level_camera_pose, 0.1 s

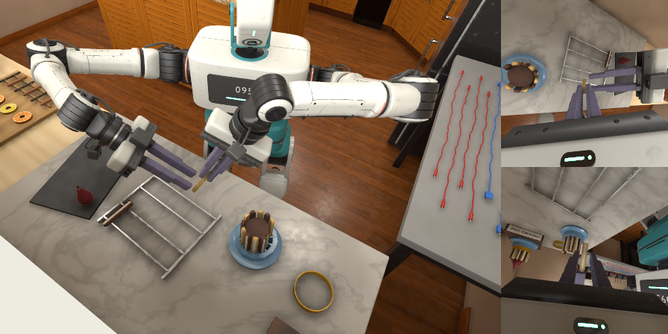R -121 563 418, 76 64 -12, 15 0 99, 27. L -70 527 408, -46 88 7, -87 -47 16, 9. Base. Camera 1618, 4 77 63, 100 -5 0
R470641355576564488515500599027 L482632352454588507413453516009 B500500500

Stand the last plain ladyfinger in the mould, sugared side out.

R464640355573568489498517598027 L487631350457590507419458541007
